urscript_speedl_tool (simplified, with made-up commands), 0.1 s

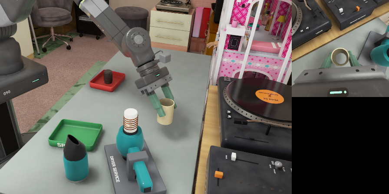R 90 449 665, 47 79 -40, -65 0 -76, 48. Camera 1356, 3 52 85, 100 -5 0

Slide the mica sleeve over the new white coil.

speedl(in_tool([0.127, 0.097, -0.156, -0.11, 0.01, 0.10]), a=5)
rq_move(148)
